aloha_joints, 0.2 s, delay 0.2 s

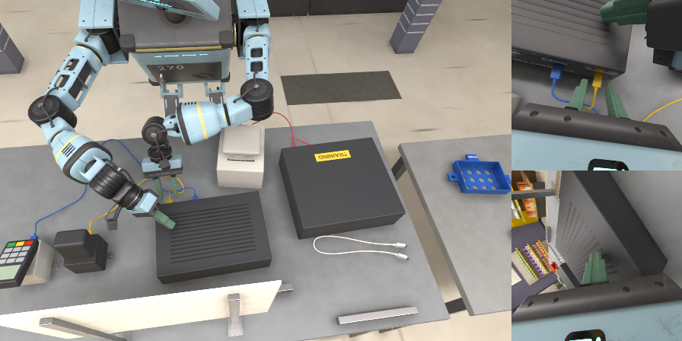R joints 113 27 -79 70 -82 51 66, 702 -60 105, 35 63 -70, -35 -60 -72, 0. L joints 123 0 -97 84 57 -83 -89, 589 -70 74, 57 4 -82, 5 -100 -1, 34. Torso joints 343. Base. Camera 1089 97 1012, -51 11 -85, 12 99 5
[2.147, 0.002, -1.691, 1.469, 1.003, -1.452, -1.558, 0.31, 1.969, 0.466, -1.379, 1.225, -1.440, 0.890, 1.157, 0.00, 0.343, 0.000, 0.000, 0.000]

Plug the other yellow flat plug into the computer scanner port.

[2.238, 0.128, -1.557, 1.565, 1.191, -1.568, -1.653, 0.31, 2.072, 0.456, -1.344, 1.210, -1.403, 0.999, 1.192, 0.00, 0.344, 0.000, 0.000, 0.000]
